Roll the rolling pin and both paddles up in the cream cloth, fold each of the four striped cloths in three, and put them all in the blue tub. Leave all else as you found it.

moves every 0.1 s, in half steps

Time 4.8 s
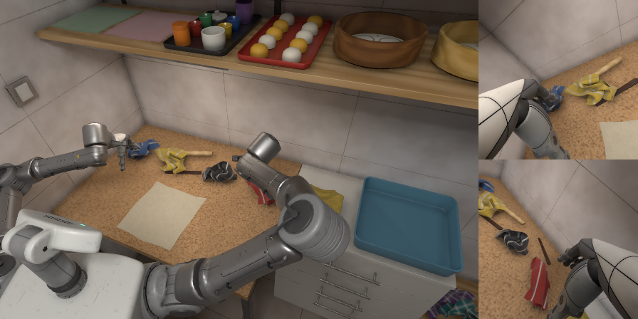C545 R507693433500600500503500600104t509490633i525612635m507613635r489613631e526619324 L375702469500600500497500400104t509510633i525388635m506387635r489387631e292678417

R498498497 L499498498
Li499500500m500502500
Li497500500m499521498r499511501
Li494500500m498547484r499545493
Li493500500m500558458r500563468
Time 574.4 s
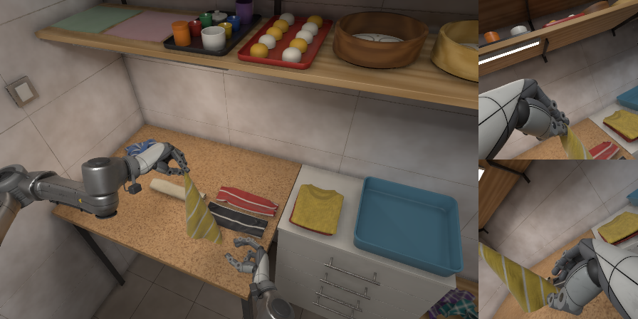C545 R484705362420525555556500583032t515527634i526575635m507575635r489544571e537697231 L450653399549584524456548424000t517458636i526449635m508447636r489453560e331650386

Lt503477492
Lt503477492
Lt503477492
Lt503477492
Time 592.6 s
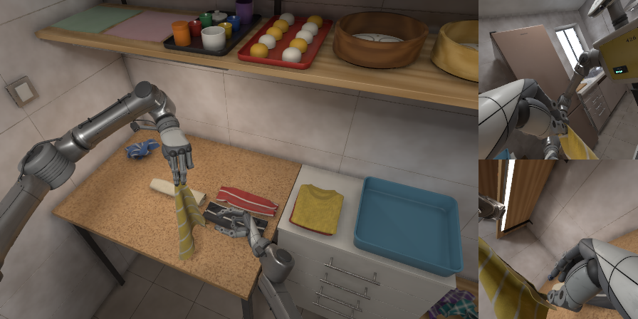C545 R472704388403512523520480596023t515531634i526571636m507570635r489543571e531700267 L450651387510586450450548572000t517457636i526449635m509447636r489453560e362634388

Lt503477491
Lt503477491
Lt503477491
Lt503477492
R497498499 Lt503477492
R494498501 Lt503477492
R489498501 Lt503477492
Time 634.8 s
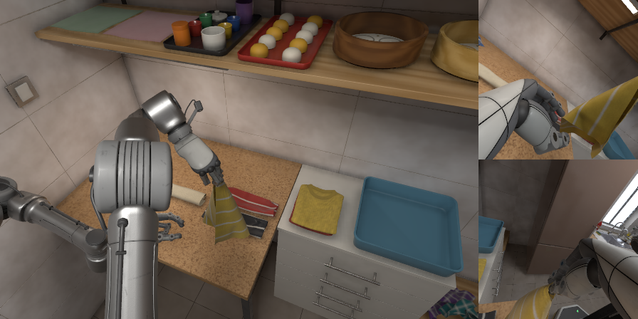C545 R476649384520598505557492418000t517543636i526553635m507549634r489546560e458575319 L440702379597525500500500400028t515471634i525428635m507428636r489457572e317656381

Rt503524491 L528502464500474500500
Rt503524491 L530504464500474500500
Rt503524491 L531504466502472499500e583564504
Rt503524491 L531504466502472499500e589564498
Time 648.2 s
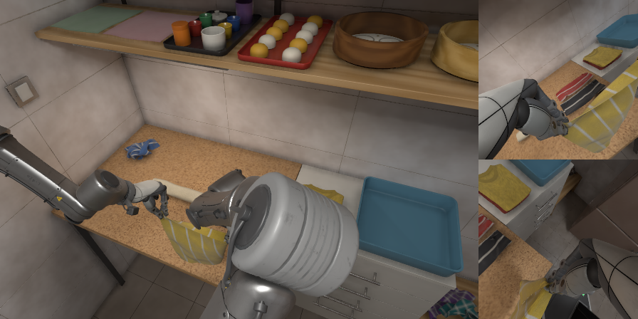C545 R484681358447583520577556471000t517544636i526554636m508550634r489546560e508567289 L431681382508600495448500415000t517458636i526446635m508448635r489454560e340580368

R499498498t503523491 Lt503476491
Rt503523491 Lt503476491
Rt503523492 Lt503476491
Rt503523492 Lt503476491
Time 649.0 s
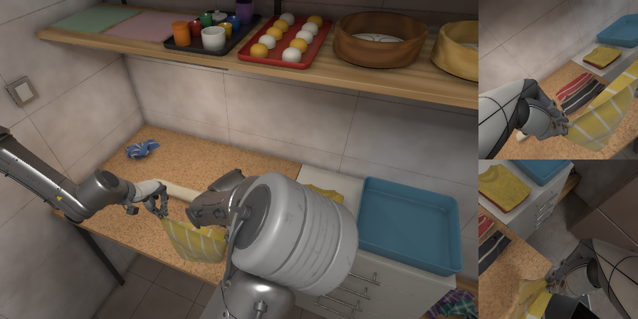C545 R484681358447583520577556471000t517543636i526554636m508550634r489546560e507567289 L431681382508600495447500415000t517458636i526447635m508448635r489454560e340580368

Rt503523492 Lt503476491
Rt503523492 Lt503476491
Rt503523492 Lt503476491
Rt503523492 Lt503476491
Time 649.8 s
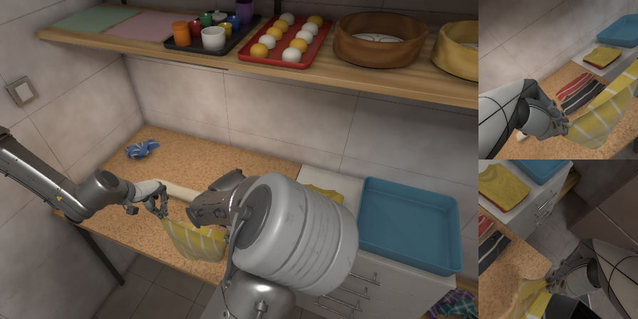C545 R483681358447582521576557469000t517543636i526554636m508550634r489546560e508567289 L431681382508600495447500415000t517458636i526447635m508448635r489454560e340580368

R500500496495512507500t503523492 Lt503476491
R502500495493516511500t503523492 Lt503476491
R502500496492520514500t503523491 Lt503476491
R501500497490522515500t503523491 Lt503476491
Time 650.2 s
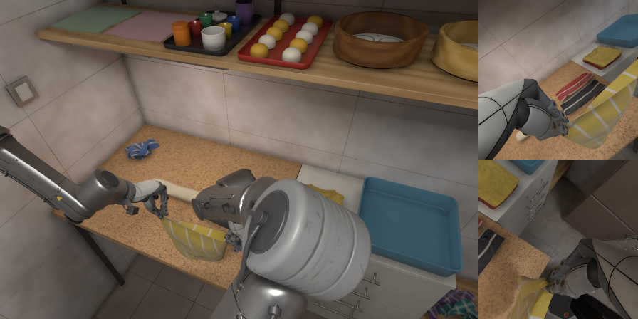C545 R484681358443579523568561459000t517544636i526554636m508550634r489546560e511570289 L431681382508600495447500415000t517458636i526447635m508448635r489454560e340580368

R502500496488524516500t503523491 Lt503476491
R502500496488524516500t503523492 Lt503476491
R501500497488522516500t503523492 Lt503476491
R500500496488522516500t503523492 Lt503476491
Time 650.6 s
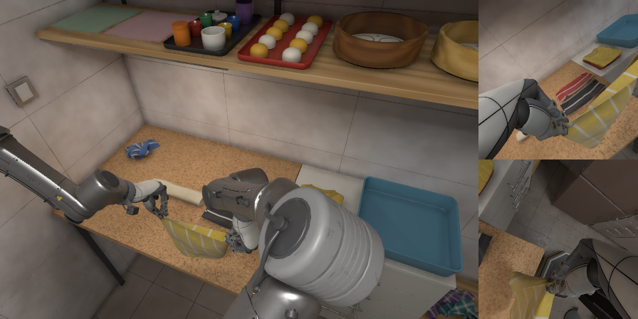C545 R484681358439574527551563442000t517544636i526554636m508550634r489546560e516574289 L431681382508600495447500415000t517458636i526447635m508448635r489454560e340580368

R501498497489522518500t503523491 Lt503476491
R502498496488520519500t503523491e538540499 Lt503476491
R502500496487520517500t503523491 Lt503476491
R502500496487520517500t503523492 Lt503476491
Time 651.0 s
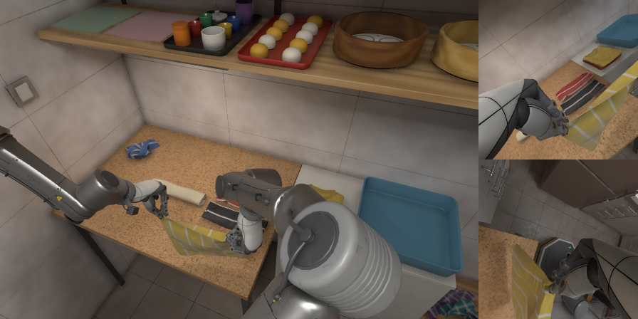C545 R484681358434569531533563430000t517543636i526554636m508549634r489546560e522580288 L431681382508600495447500415000t517458636i526447635m508448635r489454560e340580368

R501500497487520517500t503523492 Lt503476491
R500500496485518518500t503523492 Lt503476491
R501500497485518518500t503523491 Lt503476491
R502500496485518518500t503523491 Lt503476491
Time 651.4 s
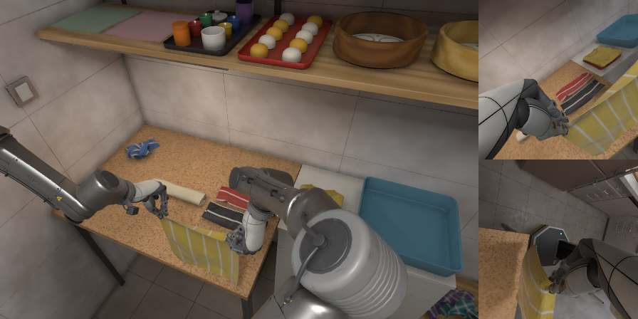C545 R484681358431565532518558421000t517544636i526554636m508550634r489546560e525585289 L431681382508600495447500415000t517458636i526447635m508448635r489454560e340580368

R501500497485518518500t503523491 Lt503476491
R501500497483516519500t503523492e524540505 Lt503476491
R501500497484516521500t503523492e531550503 Lt503476491
R502500496484516521500t503523492 Lt503476491
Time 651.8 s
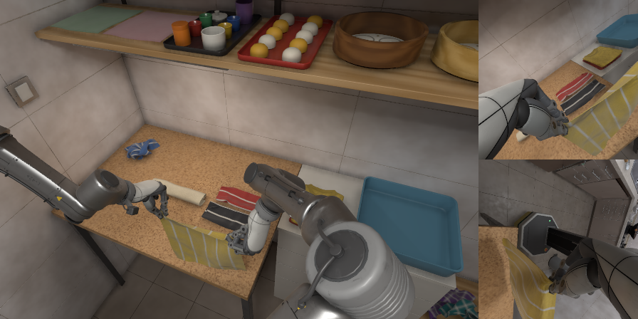C545 R485681358426558534498549413000t517543636i526554636m508549634r489546560e530592289 L431681382508600495448500415000t517458636i526447635m508448635r489454560e340580368

R502500496483516519500t503523492e523544503 Lt503476491
R501500497484514516500t503523491e525550500 Lt503476491
R501500497487510514500t503523491e526550497 Lt503476491
R500500496493508511500t503523491e521540497 Lt503476491
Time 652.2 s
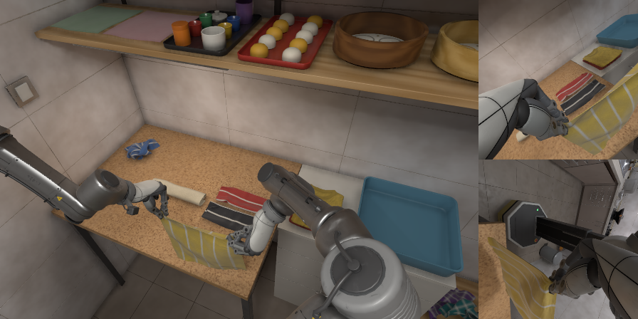C545 R485682357423553535485538409000t517543636i526554636m508549634r489546560e535600288 L431681382508600495447500415000t517458636i526447635m508448635r489454560e340580368

R499498498495504507500t503523492 Lt503476491
Rt503523492 Lt503476491
R497498499t503523492 Lt503476491
Rt503523492 Lt503476491
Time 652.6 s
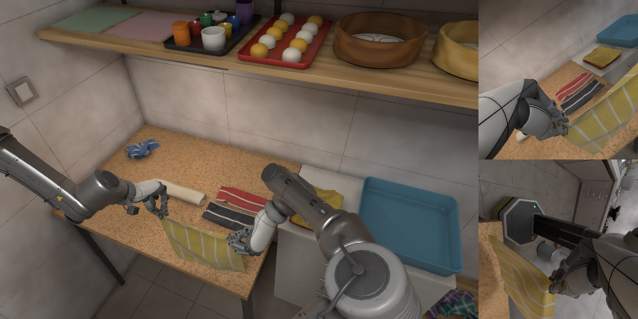C545 R485681357422552535483536408000t517543636i526554636m508549634r489546560e537603287 L431681382508600495447500415000t517458636i526447635m508448635r489454560e340580368

Rt503523491 Lt503476491
Rt503523491 Lt503476491
Rt503523491 Lt503476491
Rt503523492 Lt503476491
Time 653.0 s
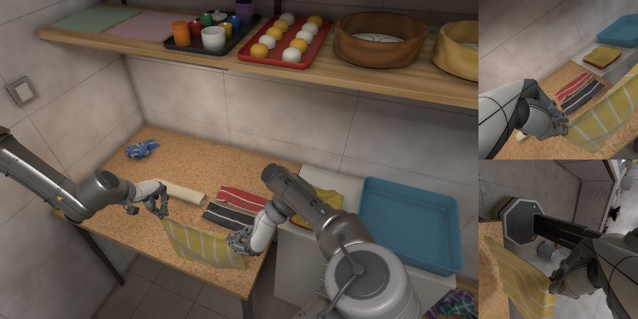C545 R485682357422552535483537408000t517543636i526554636m508549634r489546560e537603287 L431681382508600495447500415000t517458636i526447635m508448635r489454560e340580368

Rt503523492 Lt503476491
Rt503523492 Lt503476491
Rt503523492 Lt503476491
Rt503523491 Lt503476491
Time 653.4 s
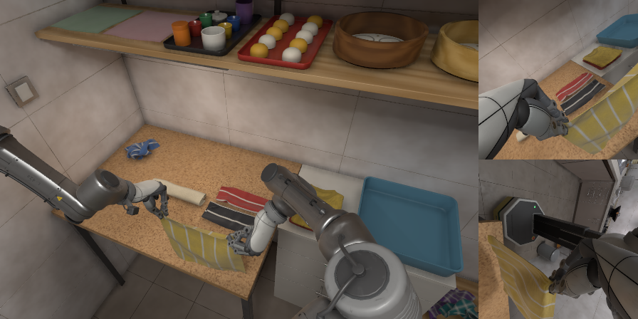C545 R485682357422552535483537408000t517543636i526554636m508550634r489546560e537603287 L431681382508600495447500415000t517458636i526447635m508448635r489454560e340580368

Rt503523491 Lt503476491
R497500495t503523491 L498500497502500499500t503476491
R493508488500502500500t503523492 L496502498502500496500t503476491e493520511
R489518481t503523492 L495506498504500495500t503476491e485530518
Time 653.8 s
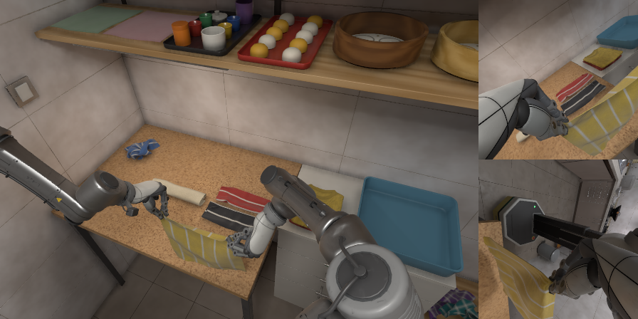C545 R484683356423552536482537409000t517543636i526554636m508549634r489546560e537603287 L431681382509599496448502415000t517458636i526447635m508448635r489454560e339581369

R488526479t503523492 L495510498503500494500t503476491e481538523
R490530483t503523492 L496512498503500494500t503476491e485540522
R495530491t503523491 L497516499t503476491
R499528503t503523491 L498518505502500496500t503476491
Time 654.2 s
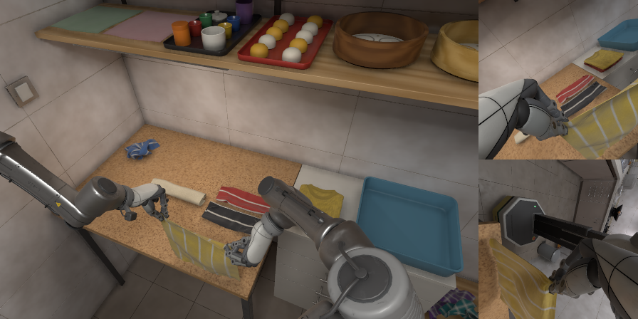C545 R483689354423552536482537409000t517543636i526554636m508549634r489546560e538605287 L430684382512599498448505415000t517458636i526447635m508448635r489454560e336588373

R509524520t503523491 L503518514t503476491
R514520533502500499500t503523492 L507518521t503476491
R518514540503500498500t503523492 L512516525t503476491
R520512539503498498500t503523492 L513516527498500501500t503476491
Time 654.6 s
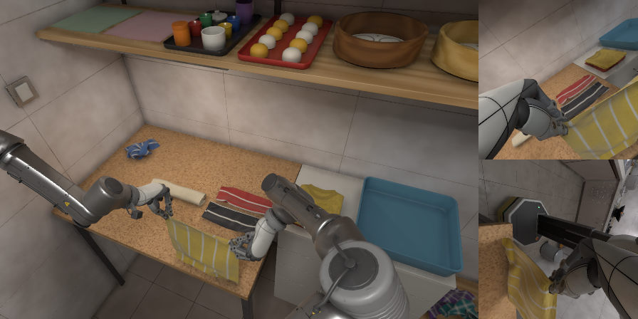C545 R486693360423552536483537409000t517543636i526554636m508549634r489546560e537610292 L432688387513599498448506415000t517458636i526447635m508448635r489454560e337592376

R516514537502498496500t503523492 L512516530497500502500t503476491
R515518535504498495500t503523491 L512520530495500503500t503476491e523520512
R514522533504498495500t503523491 L512522530495500503500t503476491e516528516
R516524532504498495500t503523491 L512526530t503476491e517532518
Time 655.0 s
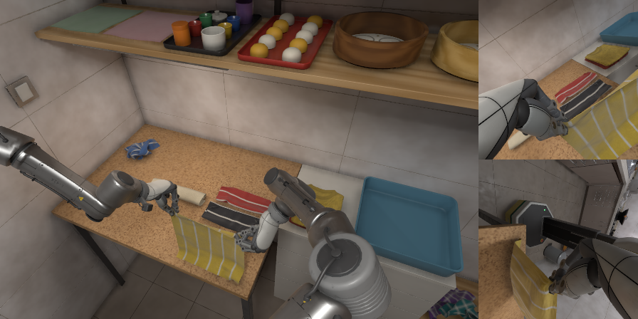C545 R490698369423553535486540409000t517543636i526554636m508549634r489546560e534614298 L436693394511599494448501415000t517458636i526447635m508448635r489454560e340595378

R516526532506498494500t503523492 L513528532t503476491e519530517
R513526532506496494500t503523492 L513528532500498500500t503476491e522530515
R514526529506496494500t503523492 L512528530t503476491
R513526527503498494500t503523492 L512528530498500501500t503476491
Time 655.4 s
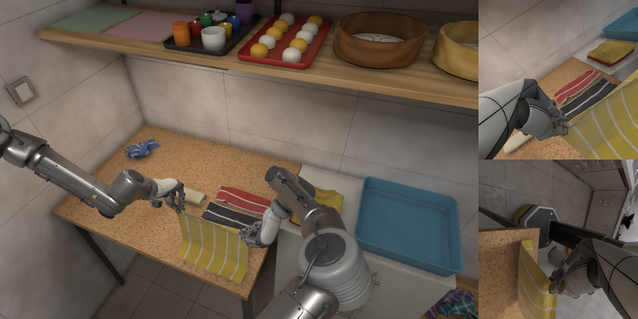C545 R493704376424555535490544411000t517543636i526554636m508550634r489546560e531619304 L439700401510599494448500415000t517458636i526446635m508448635r489454560e344601381

R513526527503498494500t503523491 L512530530497500502500t503476491
R511526528504498495500t503523491 L512530530495500503500t503476491
R511530528504498495500t503523491 L512530530497500502500t503476491
R513530527504498495500t503523492 L512530530498500501500t503476491
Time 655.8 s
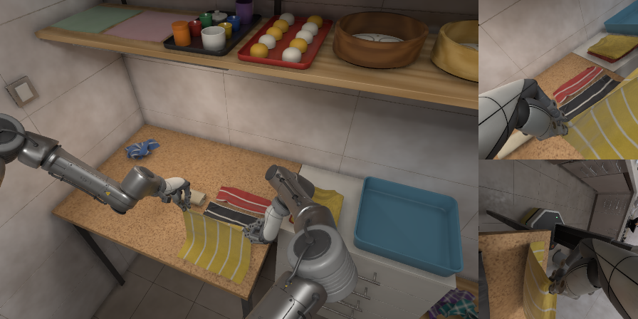C545 R495709381425556535493545411000t517543636i526554636m508549634r489546560e528625309 L441705406509599490448496415000t517458636i526447635m508448635r489454560e349605383

R513528527506496494500t503523492 L511530528t503476491
R512528525507496496500t503523492 L511530528500500500500t503476491e530524508
R512528525509494495500t503523492e481548520 L513530527t503476491
R514530524509494492500t503523491 L513530527t503476491
